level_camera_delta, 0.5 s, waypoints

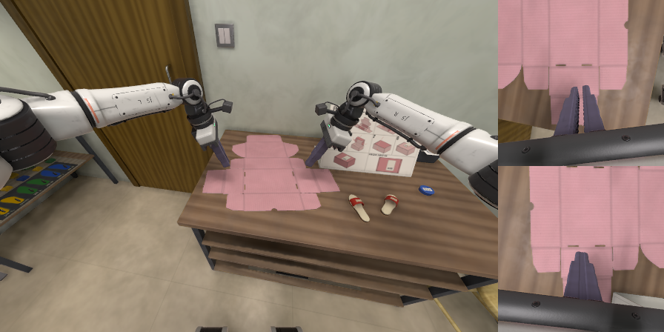R 223 405 454, -28 96 6, 14 -2 99, 0. L -84 395 446, 27 96 6, 15 2 -99, 8. Base. Head 0 43. Camera 1208, 0 68 73, 100 0 0

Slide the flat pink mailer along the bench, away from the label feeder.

R516505520498522503501 L514514525499477496492 B500500500
